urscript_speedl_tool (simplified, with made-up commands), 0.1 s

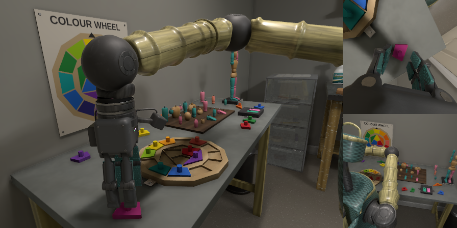R -97 237 332, 0 100 0, -1 0 -100, 50. Base. Camera 297, -1 27 96, 100 4 0

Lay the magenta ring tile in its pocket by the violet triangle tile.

speedl(in_tool([0.000, 0.000, 0.000, 0.00, 0.00, 0.00]), a=5)
rq_move(140)
set_base([0.000, 0.000, 0.00])
